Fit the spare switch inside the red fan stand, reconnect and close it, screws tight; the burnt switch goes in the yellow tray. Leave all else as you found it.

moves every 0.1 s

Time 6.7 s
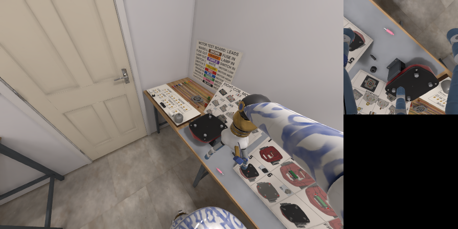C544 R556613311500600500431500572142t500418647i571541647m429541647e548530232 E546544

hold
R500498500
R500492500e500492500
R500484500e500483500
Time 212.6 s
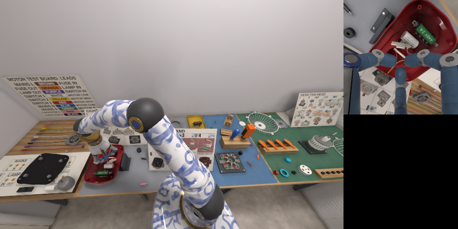C545 R411651324495600499402495479014t500485632i513508633m487507633e482552304 E485545

R544473526499517501500
R544474525498517501500
R544474525498517500500
R544473525498516500500
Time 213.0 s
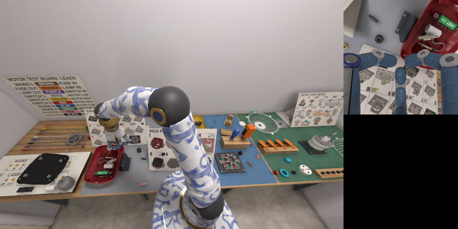C545 R430639335493600498400493504014t500485632i513508633m487507633e498542301 E485545

R544473525499516501500
R544474526499517501500
R544477526498517501500
R545483527498517501500
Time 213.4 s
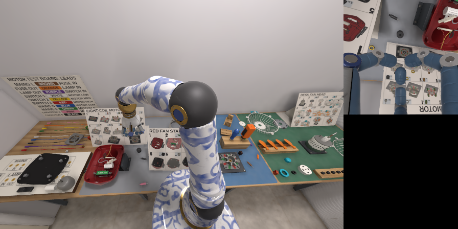C545 R449629346490599499405491529014t500485632i513508633m487507633e510536296 E485545

R547490527498517501500
R548495528498516501500
R549497528497516501500
R549498528497517501500
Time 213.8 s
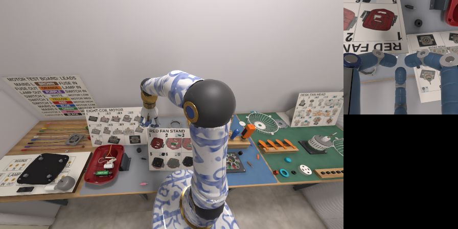C545 R470627358487599498415490552014t500485632i513508633m487507633e517534294 E485545

R549499528498517501500
R549501529498517501500
R549502529498516500500
R548504528497516501500
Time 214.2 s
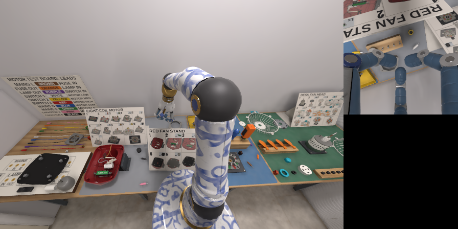C545 R491627370485599498431491572014t500485632i513508633m487507633e521535298 E485545

R547508527497516501500
R546514527497516501500
R544520526497516501500
R543523526497517500500
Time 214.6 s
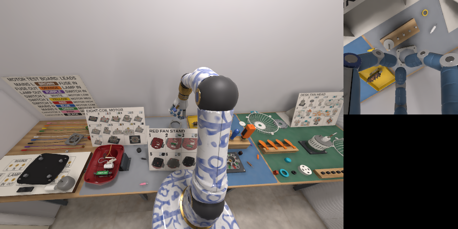C545 R511634382482598496450494587014t500485632i513508633m487507633e526539307 E485545

R543525526497517500500
R544526526497516501500
R544526526497516501500
R543525525497516501500
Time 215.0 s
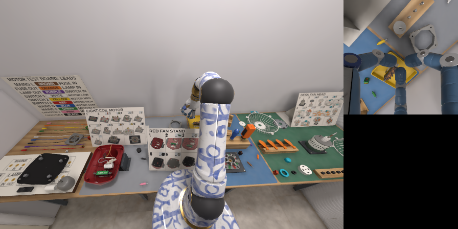C545 R529645393480598495473499596014t500485632i513508633m487507633e531548321 E485545

R543525525498516501500
R543525525497517501500
R543525525497517501500
R543526526497516501500
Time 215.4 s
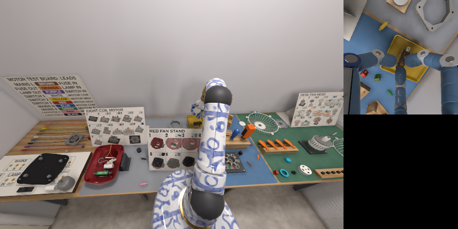C545 R548656404476597495498505600014t500485632i513508633m487507633e540561333 E485545

R543527526498516500500
R539530523498516500500
R533534520497516501500
R525540516497516501500
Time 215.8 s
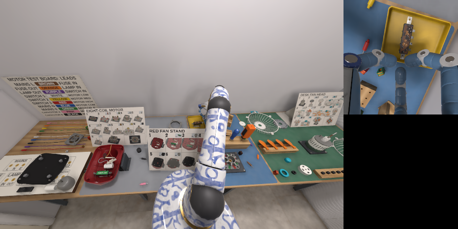C545 R564670413474596495521511597014t500485632i513508633m487507633e550580344 E485545

R518542512497515501500
R510533508498511501500
R505521504499506500500
R502510502
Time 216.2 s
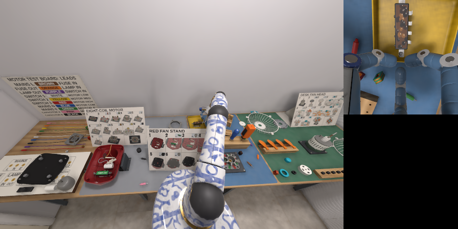C545 R568683415472596495534515593014t500485632i513508633m487507633e554596347 E485545

R500503501501501500500
hold
hold
R499501500
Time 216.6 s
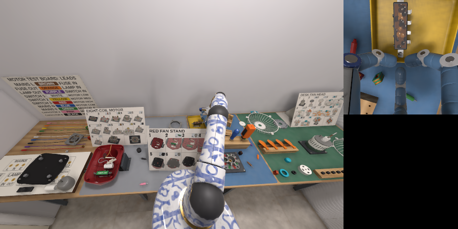C545 R568683416472596496535514593014t500485632i513508633m487507633e554596347 E485545

R499504500
R498508499
R497511499
R497510499
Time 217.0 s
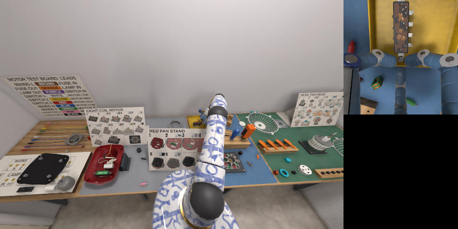C545 R567687415472596496535514593014t500485632i513508633m487507633e554597348 E485545

R498508500500501500500
R498505500
R499503500
hold
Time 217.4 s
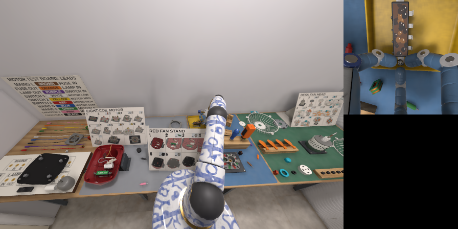C545 R567689415472596496536514592014t500485632i513508632m487507633e554598348 E485545

hold
Rt500503500i498498500m503498499
Rt500505500i496497500m505497499
hold
Rt500504500i496498500m504498500
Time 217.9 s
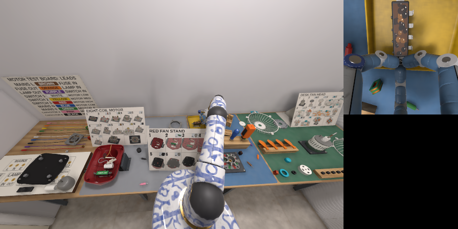C545 R567689415472596496536514592005t500489632i510505633m491505632e554598348 E485545

Rt500504500i496498500m504498500
Rt500504500i496498500m504498500
Rt500501499i498499498m501499499
R499501500t500502497i495497496m504498496
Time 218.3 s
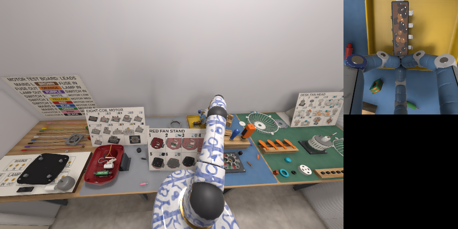C545 R567689415472596496536514592003t500490634i509505634m492504634e554598348 E485545

Rt500503497i495497495
hold
Ri495498496
hold
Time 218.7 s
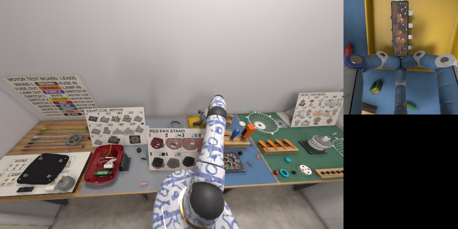C545 R567689415472596496536514592003t500490633i509505633m492504632e554598348 E485545

hold
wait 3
R500501499
hold
R500501500
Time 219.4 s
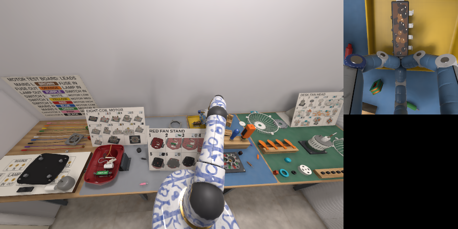C545 R567689415472596496536514592003t500490633i509505633m492505632e554598348 E485545

hold
hold
R500499500
R500497500
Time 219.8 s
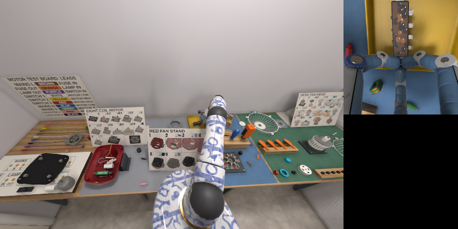C545 R567689415472596496536514592003t500490633i509505633m492505632e554598348 E485545

R500492500
R500488499
R500488500
R500491500
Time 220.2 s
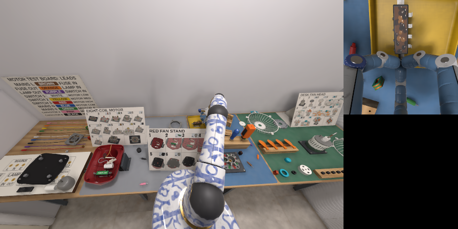C545 R567685415472596496536514592003t500490633i509505633m492505632e554595348 E485545

R500495500
hold
hold
hold
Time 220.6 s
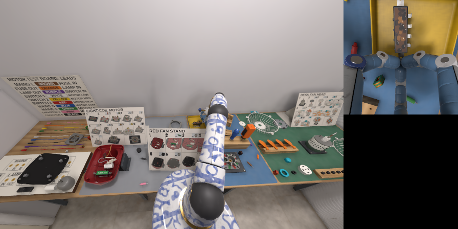C545 R567684415472596496536514592003t500490633i509505633m492505632e554595347 E485545

R498492499500499499500
R496483498
R493470495501498499500
R490459492501498499500
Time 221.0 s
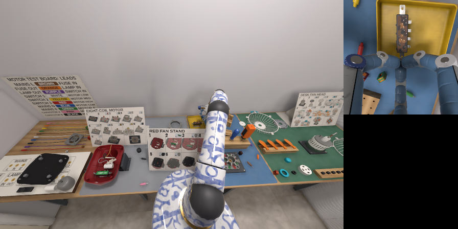C545 R565675414474596497534512593003t500490633i509505633m492505632e551587346 E485545

R483456487501498498500
R475459483500497498500
R467465478500497499500
R462470475500497499500
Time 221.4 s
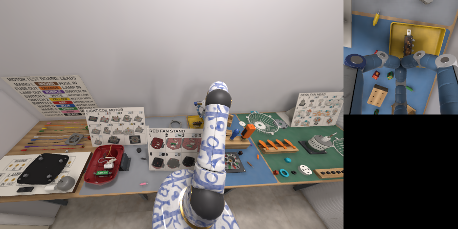C545 R553658406476597498531510595003t500490633i509505633m492505632e543568338 E485545

R459472472500497498500
R459473472500497498500
R459473473500497499500
R459473473499497499500
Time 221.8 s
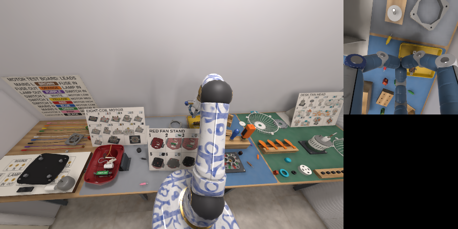C545 R536646394479598498527507596003t500490633i509505632m492505632e533551325 E485545

R459474472499497498500
R459474472500497498500
R459473472500497499500
R459473473500497499500
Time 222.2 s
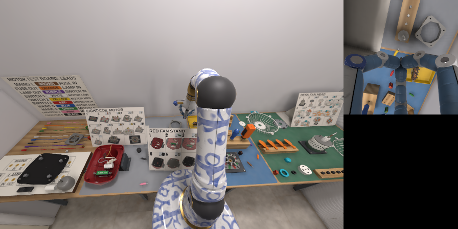C545 R520636384482598498524506597003t500490633i509505632m492505632e526541310 E485545

R458476473500497498500
R457480472500497498500
R457486471500497499500
R455492471499497499500
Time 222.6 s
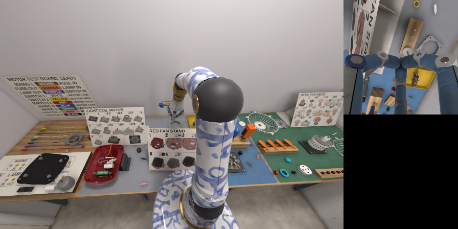C545 R500627370485599499519504598003t500490633i509505632m492505632e522535297 E485545

R455496470499497498500t500503497i495498497m503496497
R454497470500497498500
R455497469500497499500
R454497469500497499500
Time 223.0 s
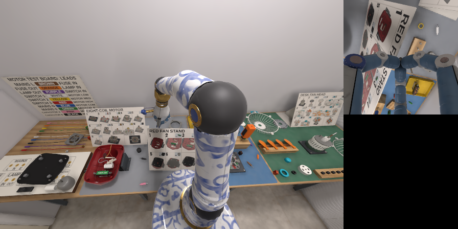C545 R482626359488599499515503599003t500490632i509505632m492504632e519533290 E485545

R454498470500497499500
R454501470500497499500
R455506471500497499500
R456511471500497499500
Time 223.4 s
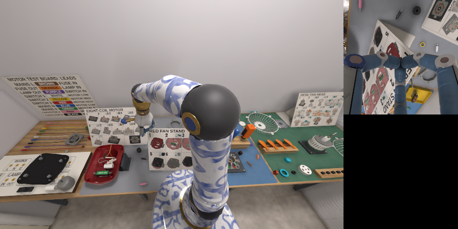C545 R462627346490600499511502599003t500490632i508505632m492504632e515533287 E485545

R458518473500497498500
R460524474501497498500
R461528475501497499500
R463530475500497499500
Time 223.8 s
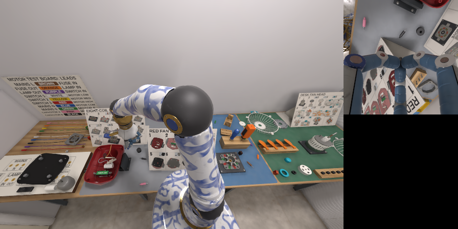C545 R443638333494600499506501600003t500490632i508505632m492504632e506535291 E485545

R462531475500497499500
R462531476501497499500
R462531476501497499500m504498497e465516504
R462531475500497499500e464519502
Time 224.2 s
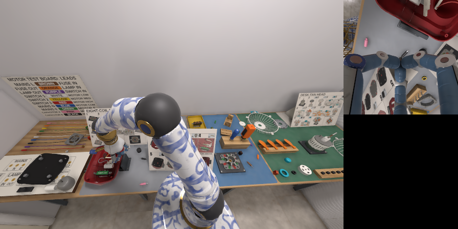C545 R426652322497600500502500600003t500490632i509505632m492504632e492542294 E485545

R463532476500497500500
R464532477501497500500
R468534480501497499500
R473535483501497499500
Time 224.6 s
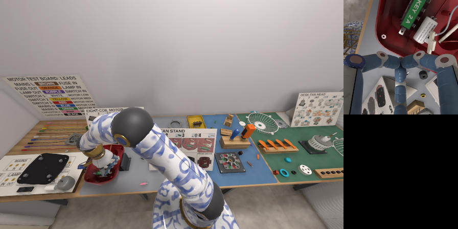C545 R412667312500600500497500600003t500490632i509505633m492504632e476552294 E485545

R482528489500498500500
R490519494
R496509499
hold
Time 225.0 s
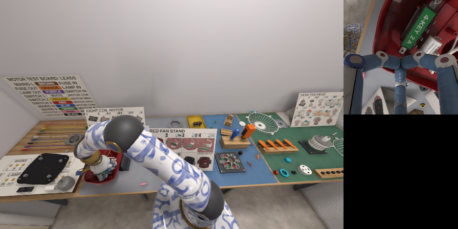C545 R408674309500600500496500600003t500490632i509505633m492504632e469559294 E485545

hold
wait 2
R500500500
R500502500
R500505500
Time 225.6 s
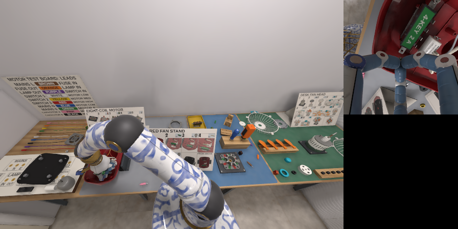C545 R408674309499600500496500600003t500490632i509505633m492504632e469559294 E485545

R499508501
R498512501
R499512501
R500509501
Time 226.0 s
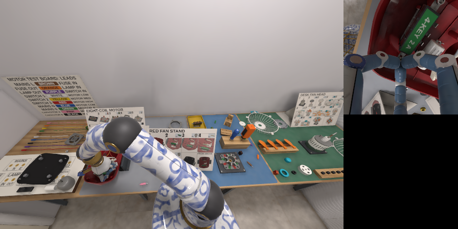C545 R407679310500600500496500600003t500490632i509505633m492504632e467561295 E485545

R500506501
hold
R500502500
hold
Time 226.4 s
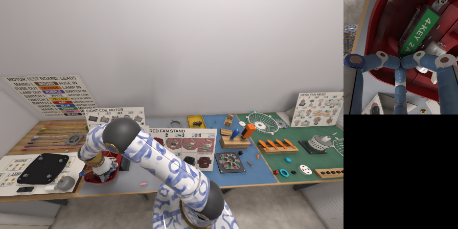C545 R407681310500600500496500600003t500490632i508505632m492504633e466562295 E485545

hold
hold
hold
R500501500
